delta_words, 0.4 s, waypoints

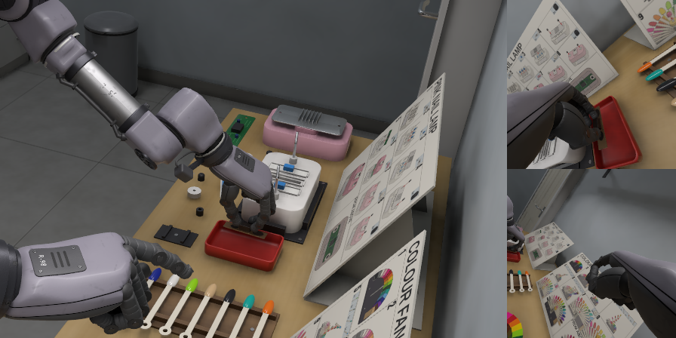R -70 467 469, 44 88 21, 79 -48 38, 0, tips 32 78 95, 26 110 122, 5 41 64, -11 37 59, -27 36 54. L 55 698 943, 4 99 13, -99 3 12, 13, tips 14 -32 124, 22 -63 125, 5 -58 124, -12 -42 58, -28 -39 53. Base. Camera 759, 5 53 85, 100 -10 0

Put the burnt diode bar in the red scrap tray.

Rt500501500i500500500m500500500r500500500l500500500 L right 2 down 12 near 2 close 13t501495499i500504499m500500500r500500501l500500501 B500500500
